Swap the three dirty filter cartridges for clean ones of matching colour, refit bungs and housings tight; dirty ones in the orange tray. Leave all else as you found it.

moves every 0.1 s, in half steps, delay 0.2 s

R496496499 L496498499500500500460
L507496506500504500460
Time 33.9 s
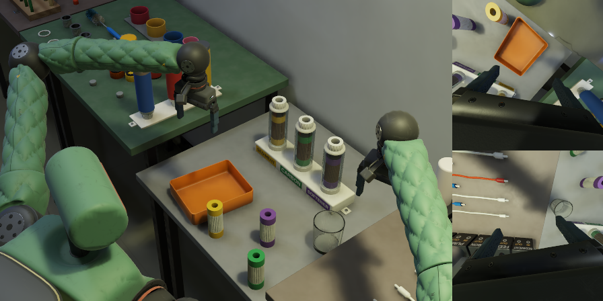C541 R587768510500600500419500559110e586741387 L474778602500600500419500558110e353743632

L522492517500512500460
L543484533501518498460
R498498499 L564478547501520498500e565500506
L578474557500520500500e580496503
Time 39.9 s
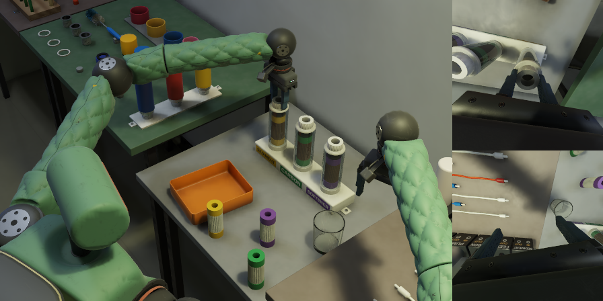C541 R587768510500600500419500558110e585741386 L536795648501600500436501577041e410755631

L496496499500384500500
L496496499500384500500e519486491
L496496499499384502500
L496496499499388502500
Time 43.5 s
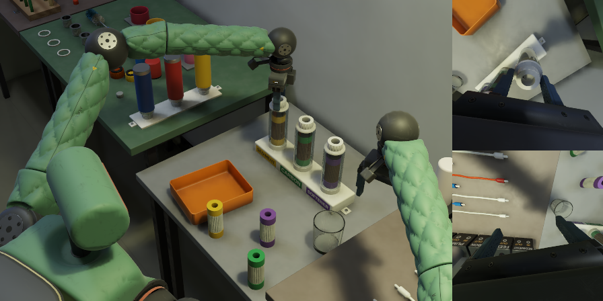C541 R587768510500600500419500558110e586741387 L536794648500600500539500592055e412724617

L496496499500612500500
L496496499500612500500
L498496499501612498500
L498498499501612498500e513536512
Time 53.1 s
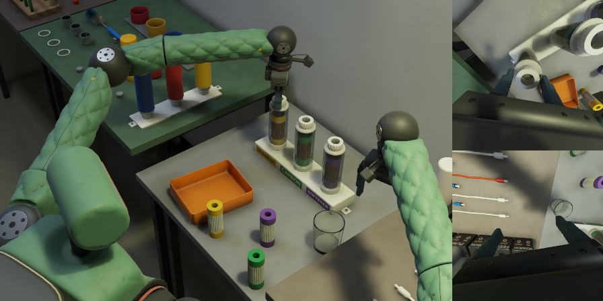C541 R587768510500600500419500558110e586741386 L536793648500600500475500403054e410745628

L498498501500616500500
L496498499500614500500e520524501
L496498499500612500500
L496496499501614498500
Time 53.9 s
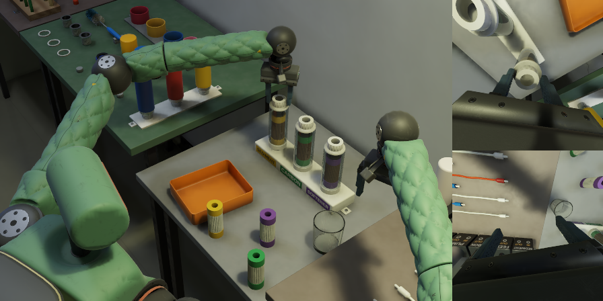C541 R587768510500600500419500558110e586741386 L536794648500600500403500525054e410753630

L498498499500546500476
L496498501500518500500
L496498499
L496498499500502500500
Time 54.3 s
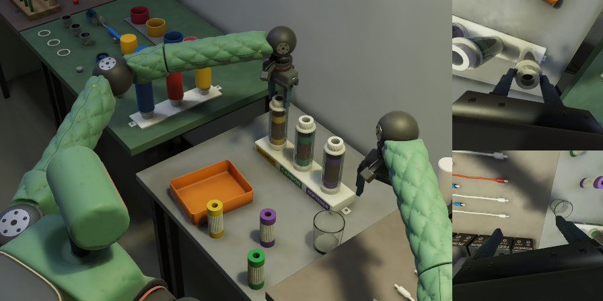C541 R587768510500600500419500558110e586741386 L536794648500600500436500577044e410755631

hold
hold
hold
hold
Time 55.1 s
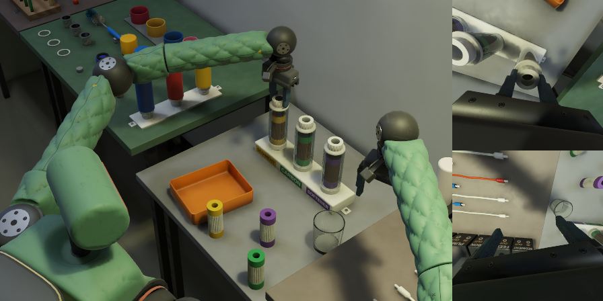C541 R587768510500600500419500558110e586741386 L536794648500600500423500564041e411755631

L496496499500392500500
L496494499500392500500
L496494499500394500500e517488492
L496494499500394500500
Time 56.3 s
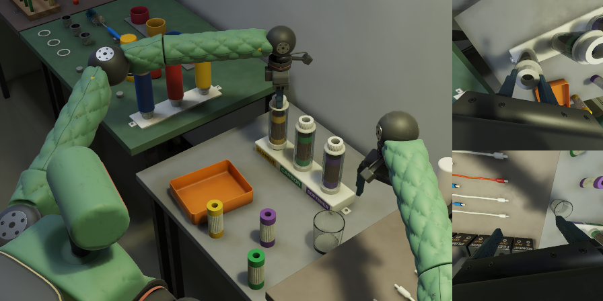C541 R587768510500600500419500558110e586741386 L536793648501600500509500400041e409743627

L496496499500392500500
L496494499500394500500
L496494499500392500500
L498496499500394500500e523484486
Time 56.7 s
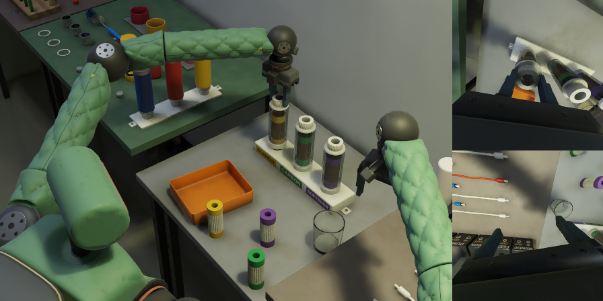C541 R587768510500600500419500558110e586741386 L536793648500600500577500437041e410739625

L496496501500394500500
L496494499500394500500
L496496499500394500500
L496494499500394500500e524482482
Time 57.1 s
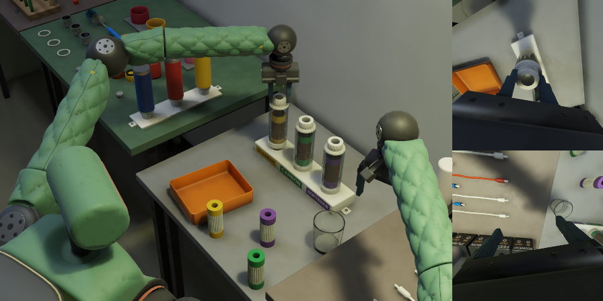C541 R587768510500600500419500558110e586741386 L536792648500600500600500510041e410733623

L496494499500392500500
L498496499500392500500
L498494499500394500500
L496496499500402500500
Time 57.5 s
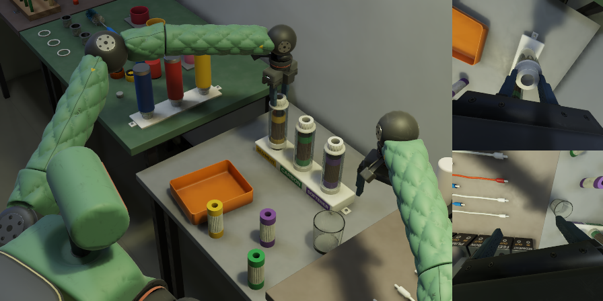C541 R587768510500600500419500558110e586741387 L536792648500600500563500577041e411728620

L496494499500438500500
L496496499
L496498501500496500500
hold
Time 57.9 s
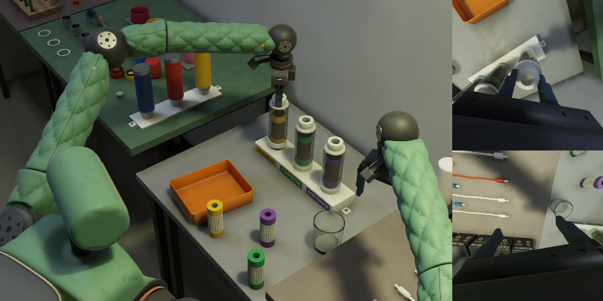C541 R587768510500600500419500558110e586741387 L536792648500600500512500599041e412723617

hold
L499476498501502498500
L499454498
L496426499500502500500
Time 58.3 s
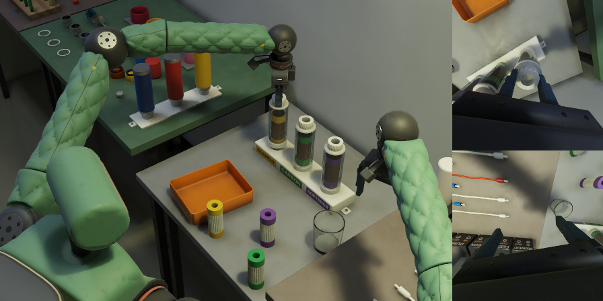C541 R587768510500600500419500558110e586741387 L536792648500600500511500599041e412723617

L494404498500504500500e525478478
L496388499
L496388499500502500500
L496390501500502500500
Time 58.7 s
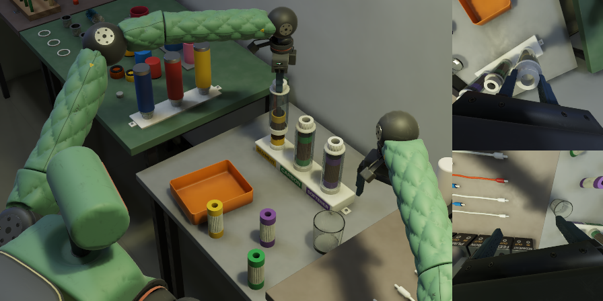C541 R587768510500600500419500558110e585741386 L536775648500600500514500599041e412718614

L492400500
L474428497500502500500
L450460492500504500500
L427502488
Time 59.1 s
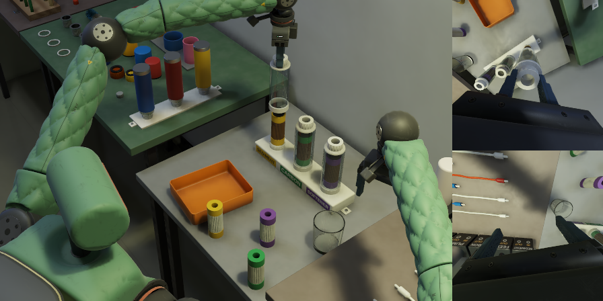C541 R587768510500600500419500558110e586741387 L535754648500600500515500599041e414711608

L414536487500502500500
L420566488500502500500
L437584489498504499500e451522528
L455598490e469530529
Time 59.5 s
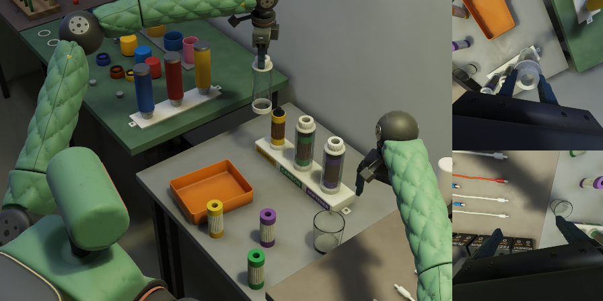C541 R586768510500600500419500558110e585741387 L520757645501600501517499599041e399708611

L469602493
L476608496500502500500
L482604497500504500500
L488602499
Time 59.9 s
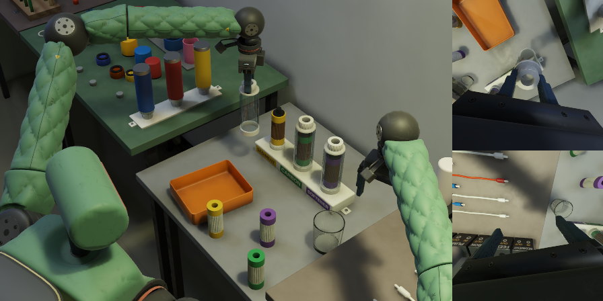C541 R587768510500600500419500559110e586741386 L512778644500600500519500598041e387712617

L492592498500502500500
L495576496500502500500
L496550499500502500500
L496528499500502500500
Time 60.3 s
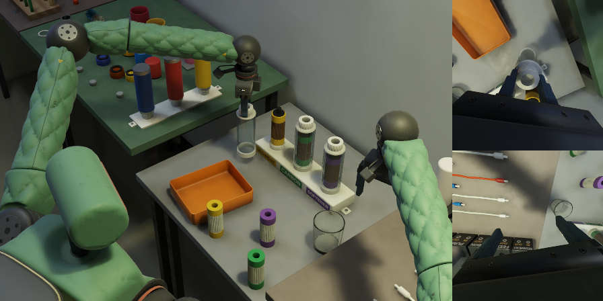C541 R587768510500600500419500558110e586741387 L510800643500600500521500598041e386720622

L498512499
L498502499
hold
hold
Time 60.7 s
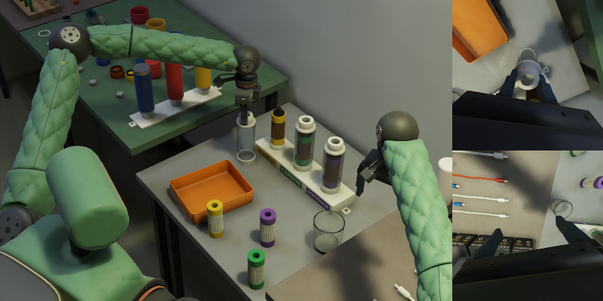C541 R587768510500600500419500558110e586741386 L510806643500600500522500598041e387723624

L498498499
hold
hold
hold
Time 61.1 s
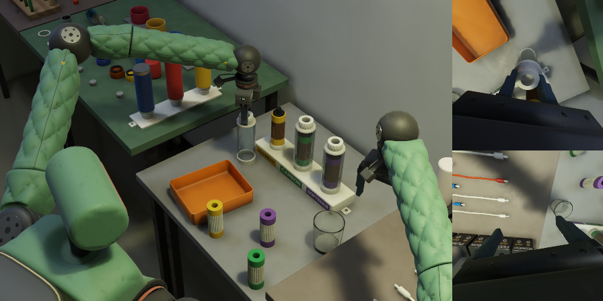C541 R587768510500600500419500558110e586741387 L510806643500600500522500598041e387724624

L496496499500500500500
hold
hold
hold
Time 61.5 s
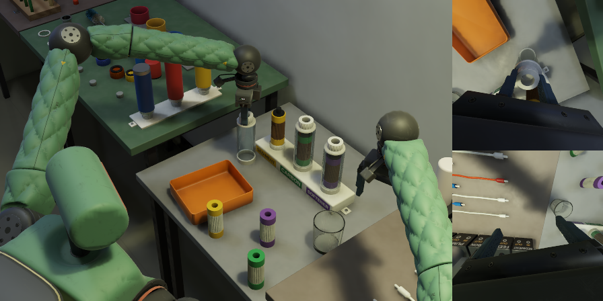C541 R587768510500600500419500558110e586741387 L510806643500600500522500598041e387723624

L498496499500500500516
hold
hold
L496498499
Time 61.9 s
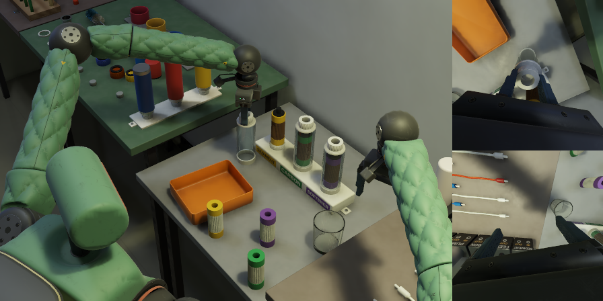C541 R587768510500600500419500558110e586741387 L510806643500600500522500598041e387723624

hold
L496490499
L498476499501500498500
L506460502
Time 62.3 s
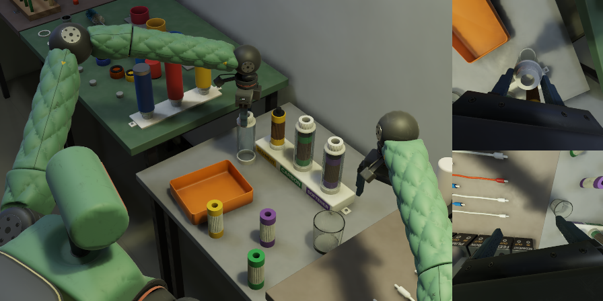C541 R587768510500600500419500558110e586741387 L510806643500600500522500598057e387723624

L518450503500500500475
L544456506
L572472512
L585488515
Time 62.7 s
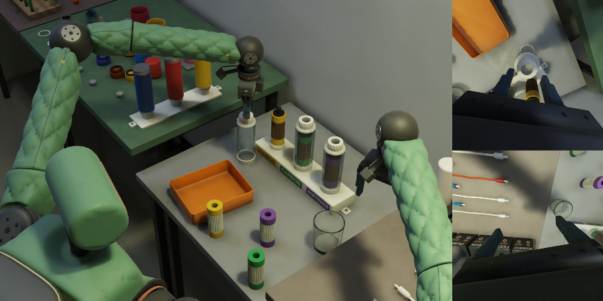C541 R587768510500600500419500558110e586741386 L513797644500600500522500598044e388721622

L587498516
L569510513501500498500
L542520505
L518526503
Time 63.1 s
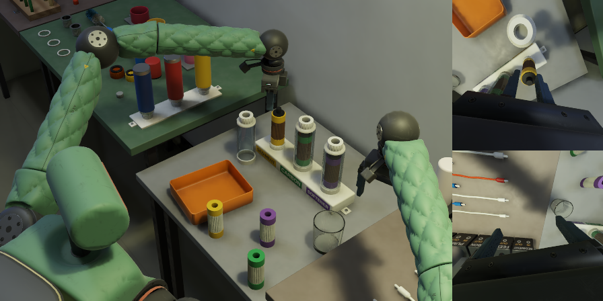C541 R587768510500600500419500558110e586741387 L531796647499600500522501598032e406724620

L504524501
L498516499
L498506499
hold
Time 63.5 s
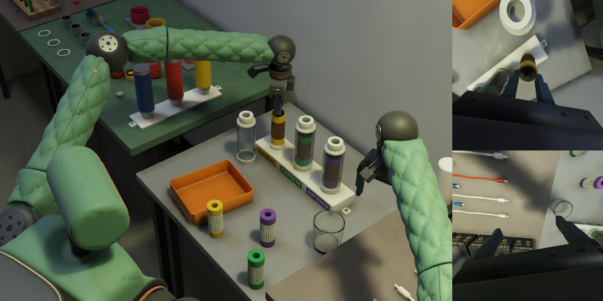C541 R587768510500600500419500558110e586741387 L536801648500600500522500598032e412728620

L498498499500500500475
hold
hold
hold
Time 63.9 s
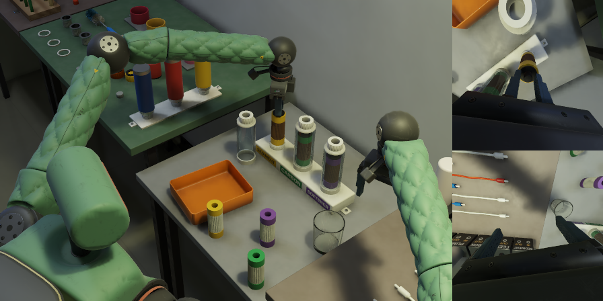C541 R587768510500600500419500558110e586741386 L536802647500600500522500598018e412728620

hold
hold
L496496501487500503500
L495494503472500505500
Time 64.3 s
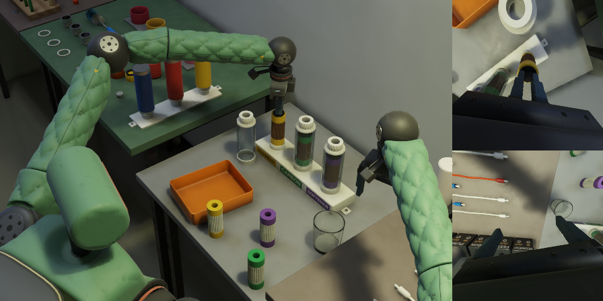C541 R587768510500600500419500558110e586741387 L536802647500600500522500598015e412728620

L497492503465500507500
L497492503464500509500
L498494499469500508500
L498494499476500506500
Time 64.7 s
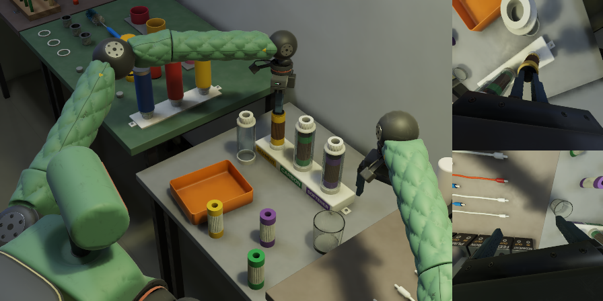C541 R587768510500600500419500558110e586741387 L536801648497599484522516596015e415734622

L496492499485500502500
L496488499496500501500
L496484499506500500500
L496482499511500497500
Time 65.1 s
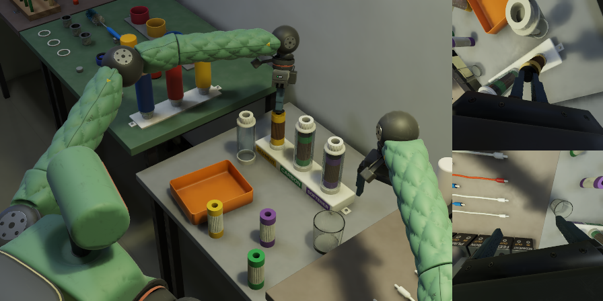C541 R587768510500600500419500558110e586741386 L536800648493594466521535592015e420741622

hold
L496494499
hold
hold
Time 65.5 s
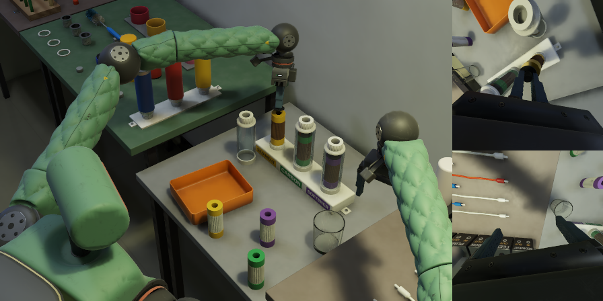C541 R587768510500600500419500558110e586741386 L536798648494596471521530593015e419738622

L491484489513504497500
L481470472525510492500
L466468443530514490500e453440489
L452482420525514490500e443442490
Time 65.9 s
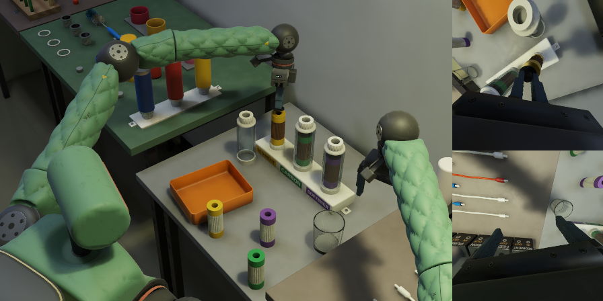C541 R587768510500600500419500558110e585741386 L536798648494596474522527594015e417737622

L445496408521514493500
L443504405516516496500
L442510401511516497500
L442510401507516498500
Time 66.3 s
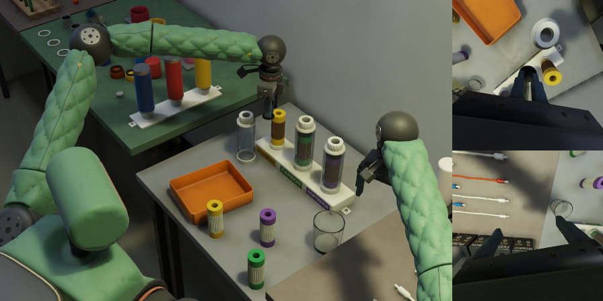C541 R587767509500600500419500558110e585741386 L526794630500600495534505594015e402722620

L442510403502516501500
L442510403499516502500
L442512401498516501500
L442514401498516499500e480490499
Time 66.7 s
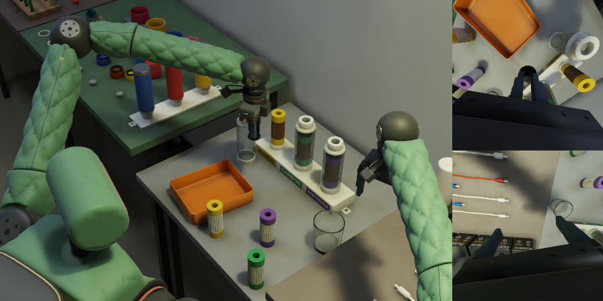C541 R587768510500600500419500558110e586741387 L514797610500600501545499589015e390715618

L442516403498516499500
L441516405499516502500
L442516403499516502500
L444516402498516499500
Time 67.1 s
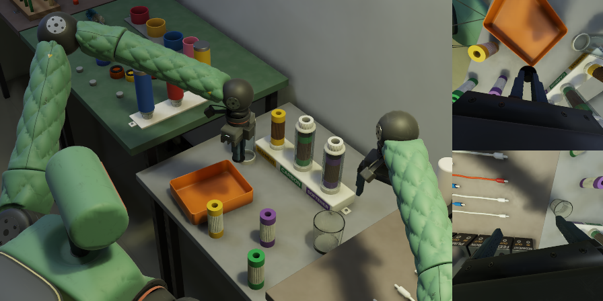C541 R587768510500600500419500558110e586741387 L502800589501600500555499583015e383712617

L447516408498516499500
L449516415498516501500
L460510435499516502500e510496494
L473506455500516500500e509498496
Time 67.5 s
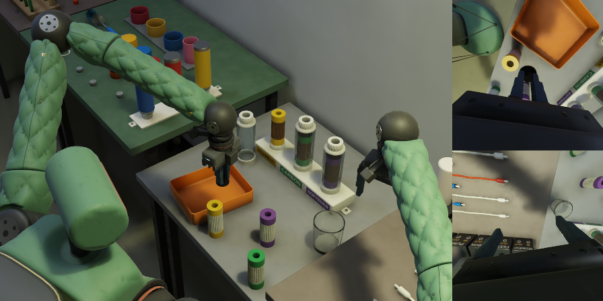C541 R587768510500600500419500558110e586741387 L492804571501600500564499577015e380710616

L486502477
hold
hold
hold
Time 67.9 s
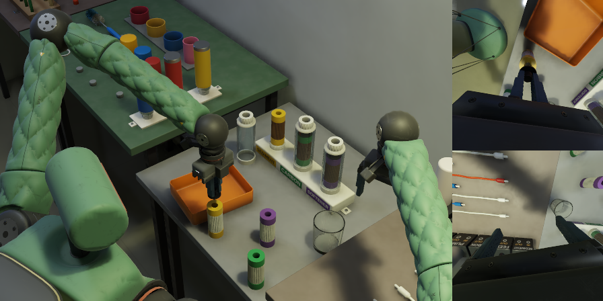C541 R587768510500600500419500558110e586741387 L486806561500600500571500570015e380708615

L498512501
L498528501
L496538499
L498538499
